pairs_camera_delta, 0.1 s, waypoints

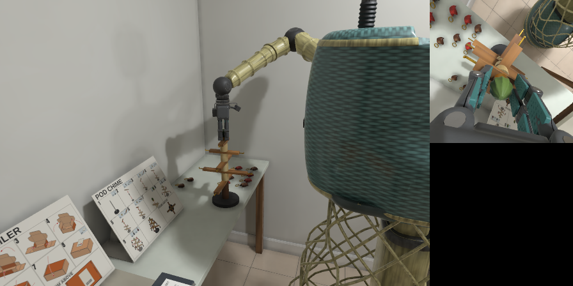R 41 -38 1454, 3 95 31, -2 31 -95, 44. Base. Camera 803, -4 -94 -33

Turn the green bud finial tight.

position x=+0 y=+0 z=+0 rotation rx=-0.2 ry=-13.0 rz=-4.4 | base forward=+0 left=+0 turn_left=+0.0
